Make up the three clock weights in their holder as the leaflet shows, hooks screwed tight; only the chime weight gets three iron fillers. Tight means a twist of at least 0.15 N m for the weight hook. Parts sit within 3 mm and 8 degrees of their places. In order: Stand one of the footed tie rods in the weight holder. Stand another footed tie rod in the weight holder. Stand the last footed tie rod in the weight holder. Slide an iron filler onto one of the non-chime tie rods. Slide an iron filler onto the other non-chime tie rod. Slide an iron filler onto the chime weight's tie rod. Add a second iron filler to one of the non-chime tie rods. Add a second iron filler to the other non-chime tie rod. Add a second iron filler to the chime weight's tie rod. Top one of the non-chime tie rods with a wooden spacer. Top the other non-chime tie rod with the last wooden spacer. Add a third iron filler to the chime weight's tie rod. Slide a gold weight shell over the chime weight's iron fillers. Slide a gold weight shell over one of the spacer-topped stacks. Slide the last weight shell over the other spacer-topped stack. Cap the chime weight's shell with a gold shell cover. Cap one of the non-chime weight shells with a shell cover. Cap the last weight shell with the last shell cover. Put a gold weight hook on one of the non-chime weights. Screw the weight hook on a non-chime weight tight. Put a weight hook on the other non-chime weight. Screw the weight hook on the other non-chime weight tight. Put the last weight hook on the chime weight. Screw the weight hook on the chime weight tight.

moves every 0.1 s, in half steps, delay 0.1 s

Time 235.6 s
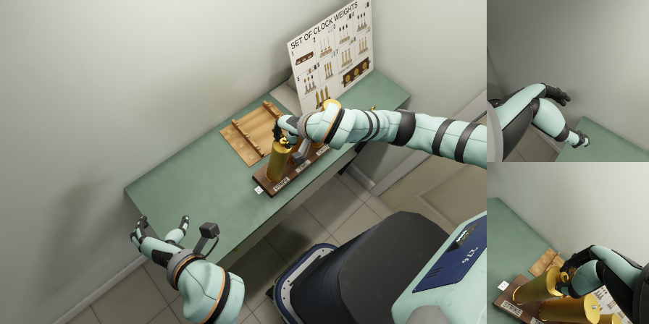C563 R530656345500600500444500583017t512524604i520553605m506554606e604648350 L465637287493564576600500508066t513500605i520421606m505421605e498645190

Rm499504500
Rt501499500i500503500
R504496498
hold
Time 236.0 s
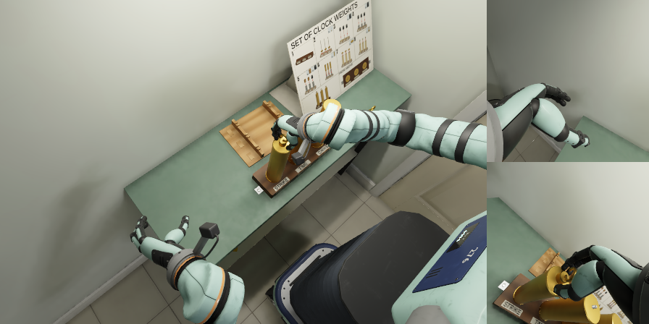C563 R530656345500600500443500582027t513520604i520559605m505560606e604648350 L465637287493564576600500508066t513500605i520421606m505421605e498645190

hold
R502496500
R502494500500494500500
R504496500498458500500
R504498500498418500500
R504496502500402500500
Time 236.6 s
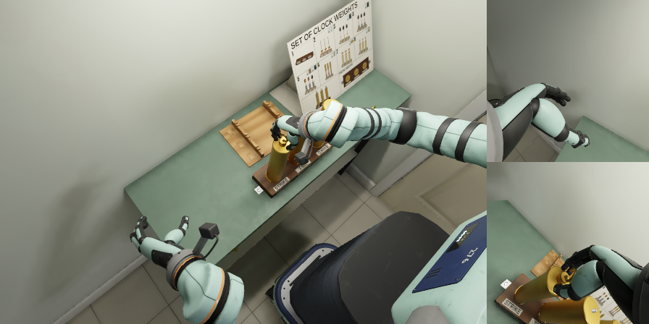C563 R530656345501600500433500574027t513520604i520559605m505560606e607647353 L465637287493564577600500508066t513500605i520421606m505421605e498645190

R504496502500400502500
R504496500498400502500e529500516
R502496500498400502500
R502496500498400502500e494490504
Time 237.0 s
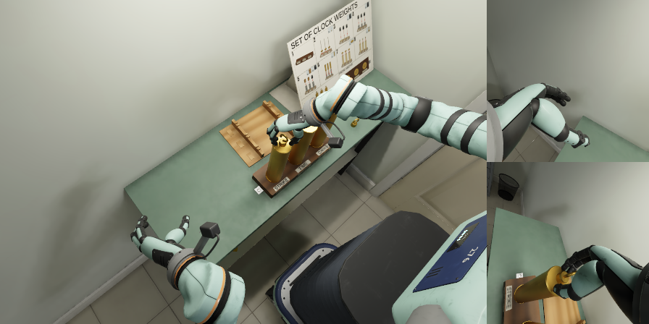C563 R530656345501600500400501497027t513520604i520559605m505560606e616645360 L465637287493564576600500508066t513500605i520421606m505421605e498645190

R502496502500400502500
R502496500500400500500e462472498
R502496500498400500500t500503500i500497500m500496500
R502496500498400500500t500505500i500495500m500494500
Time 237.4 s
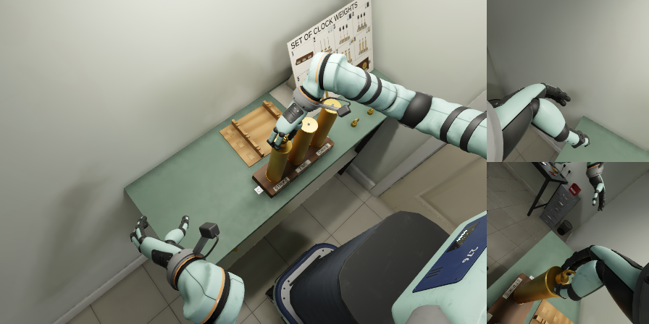C563 R530656345501600500430501428027t513520604i520559605m505559606e609639360 L465637287493564576600500508066t513500605i520421606m505421605e498645190

R502496498500400500500i500495500m500494500
R504496498500402500500t500504500i500495500m500494499
R504496500500408500500t500503500i500495500m500494500
R502496500502444500500t500498500i500494500m500494500
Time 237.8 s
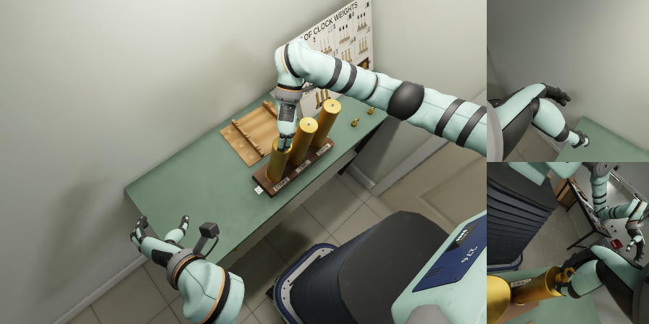C563 R530656345500600499500499400016t513524604i520553606m505552605e595626356 L465637287493564576600500508066t513500605i520421606m505421605e498645190

R502496498502482500500i500494500m500500499
Rt500509498i499496499m500496498
Rt501519495i498492497m500493496
R504498502500508500500i498492496m499492496
